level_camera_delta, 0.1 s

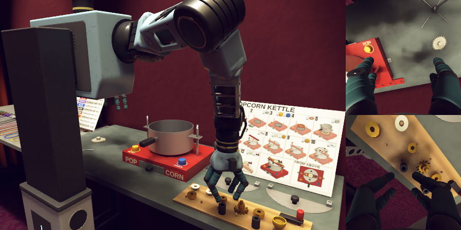R 142 393 637, 0 100 0, 99 0 16, 33, tips 18 -25 131, 19 25 131, -19 25 131, -19 -25 131. L -277 250 1181, 0 100 0, -64 0 77, 112, tips 18 66 131, 19 -66 131, -19 -66 131, -19 66 131. Base. Camera 1301, 0 25 97, 100 1 0

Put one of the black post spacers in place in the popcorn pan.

R502529499499499500501t500500500i500500500m500500500r500500500 L500500500t500499501i500500501m500500501r500500500 B500500500
